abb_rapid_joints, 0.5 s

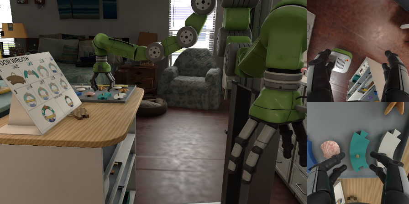R joints 19 24 28 53 48 -132 -141, 580 -368 57, 0 0 -100, -99 17 0, 60, tips 18 -38 147, 18 38 147, -18 38 146, -18 -38 146. L joints 78 -11 74 50 120 147 -119, 171 619 120, 0 0 -100, 95 33 0, 126, tips 18 74 147, 18 -74 147, -18 -74 147, -18 74 147. Torso joints 772. Base. Camera 437 1027 359, -10 -96 -26, -100 10 1
T_ROB_R: MoveAbsJ [19.0,24.0,27.9,52.5,48.3,-131.7,-141.1], vmax, fine, tool0;
T_ROB_R: g_MoveTo 60.1;
T_ROB_R: Set_thumb [18.4,-38.2,146.6];
T_ROB_R: Set_index [18.4,37.9,146.6];
T_ROB_R: Set_middle [-18.4,38.0,146.4];
T_ROB_R: Set_ring [-18.4,-37.8,146.4];
T_ROB_L: MoveAbsJ [78.1,-11.1,74.1,49.6,120.4,147.4,-118.7], vmax, fine, tool0;
T_ROB_L: g_MoveTo 126.1;
T_ROB_L: Set_thumb [18.4,74.0,146.6];
T_ROB_L: Set_index [18.4,-74.0,146.6];
T_ROB_L: Set_middle [-18.4,-74.1,146.5];
T_ROB_L: Set_ring [-18.4,74.1,146.5];
Set_torso [771.5];
Set_base [0.0,0.0,0.0];

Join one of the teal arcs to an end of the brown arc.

T_ROB_R: MoveAbsJ [19.0,24.7,25.0,52.3,45.6,-127.6,-143.9], vmax, fine, tool0;
T_ROB_R: g_MoveTo 60.6;
T_ROB_R: Set_thumb [18.4,-38.5,146.6];
T_ROB_R: Set_index [18.4,38.3,146.6];
T_ROB_R: Set_middle [-18.4,38.3,146.4];
T_ROB_R: Set_ring [-18.4,-38.4,146.2];
